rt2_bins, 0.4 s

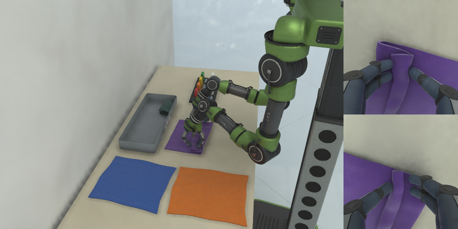R 498 -155 36, -3 -1 -100, -86 -51 3, 28, tips 0 -23 146, 12 22 147, -12 22 147. L 461 59 36, -3 -1 -100, 95 31 -3, 28, tips 0 23 146, 12 -22 147, -12 -22 147. Base. Camera 5 1274 1080, 36 -75 -55, -91 -40 -4

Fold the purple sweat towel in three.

0 131 129 137 128 128 126 198 128 128 128 128 128 128 128 127 128 132 129 137 128 128 126 198 128 128 128 128 128 128 128 128 128 128 128 128
